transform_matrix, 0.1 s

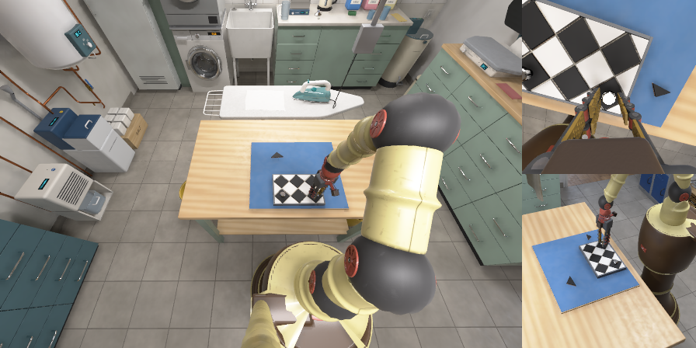R 445 -99 947, 0 0 -100, 33 -94 0, 36. Base. Camera 45 190 1809, 51 0 -86, 0 -100 0
matrix: 0.945 0.328 -0.003 0.445 0.328 -0.945 -0.002 -0.099 -0.004 0.000 -1.000 0.947; gripper: 0.036
base: 0.000 0.000 0.000

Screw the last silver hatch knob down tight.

matrix: 0.686 0.727 -0.003 0.445 0.727 -0.686 -0.003 -0.099 -0.005 0.000 -1.000 0.947
